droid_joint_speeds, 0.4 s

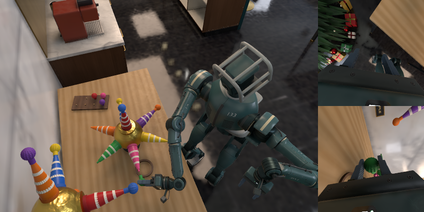R joints 88 -17 -128 43 -134 94 -157, 652 -66 132, 64 -73 -24, 24 -11 96, 39. L joints 101 85 -70 130 101 -103 46, 335 337 269, 25 0 -97, 0 -100 0, 66. Torso joints 336. Base. Camera 821 269 1334, -40 -43 -81, -73 69 -1

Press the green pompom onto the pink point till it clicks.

[0.04, 0.07, -0.02, 0.15, 0.00, 0.04, 0.03, 0.68, 0.00, 0.00, 0.00, 0.00, 0.00, 0.00, 0.00, 0.40, 0.000, 0.000, 0.000, 0.000]
